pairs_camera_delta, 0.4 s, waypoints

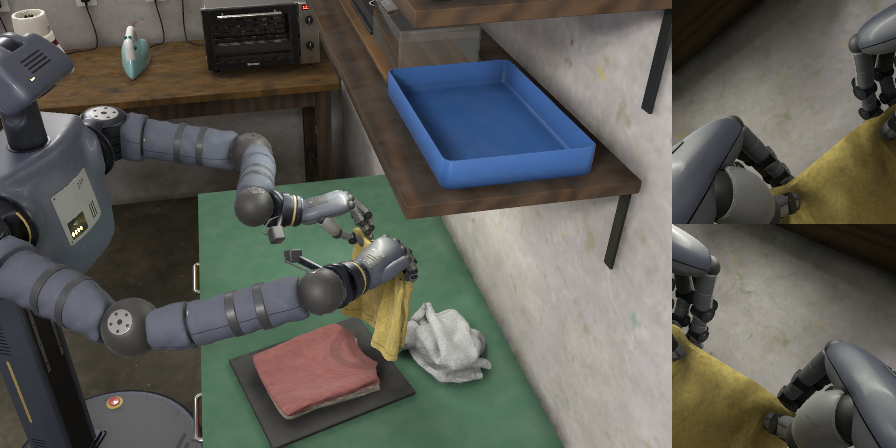R 108 82 1272, 42 35 84, 57 -82 6, 2, tips 18 37 125, 17 56 127, 4 53 127, -13 47 122, -28 49 110. L 55 25 1357, 66 60 46, -74 65 21, 3, tips 13 -36 124, 16 -54 126, 4 -54 127, -13 -48 123, -27 -49 110. Base. Camera 1856, -2 -83 -56

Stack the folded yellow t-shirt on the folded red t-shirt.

R: position x=+4 y=+26 z=+21 grip=-2 thumb thumb_x=+1 thumb_y=+28 thumb_z=-12 index index_x=+3 index_y=-21 index_z=-8 middle middle_x=+1 middle_y=-11 middle_z=-5 ring ring_x=+0 ring_y=+0 ring_z=+0 little little_x=+0 little_y=+0 little_z=+0 | L: position x=+4 y=+26 z=+21 rotation rx=+0.0 ry=+0.0 rz=-0.1 grip=-3 thumb thumb_x=+5 thumb_y=-27 thumb_z=-12 index index_x=+3 index_y=+19 index_z=-8 middle middle_x=+0 middle_y=+10 middle_z=-6 ring ring_x=+0 ring_y=+1 ring_z=-1 little little_x=+0 little_y=+0 little_z=+0 | base forward=+0 left=+0 turn_left=+0.0
